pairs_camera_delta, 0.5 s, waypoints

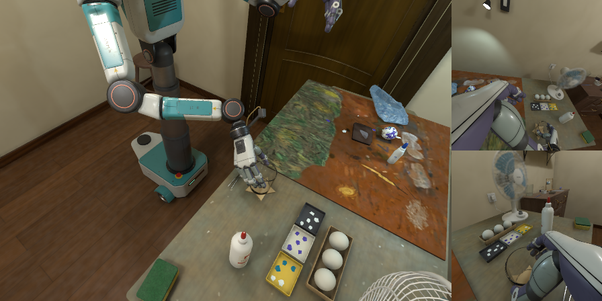R 124 70 726, 62 63 47, -25 72 -64, 74, tips 15 7 122, 21 99 120, 4 93 123, -12 92 120, -28 91 104. L 223 -356 583, -52 85 6, -85 -52 8, 93, tips 15 10 122, 21 -103 119, 4 -105 123, -13 -106 119, -28 -102 98. Camera 603, 3 -67 -74

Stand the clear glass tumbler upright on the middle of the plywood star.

R: position x=+0 y=+1 z=+1 rotation rx=+0.1 ry=-0.1 rz=+0.1 grip=+2 thumb thumb_x=+0 thumb_y=-1 thumb_z=+0 index index_x=+0 index_y=+1 index_z=+0 middle middle_x=+0 middle_y=+1 middle_z=+0 ring ring_x=+0 ring_y=+1 ring_z=+0 little little_x=+0 little_y=+1 little_z=+0 | L: position x=+0 y=+0 z=+0
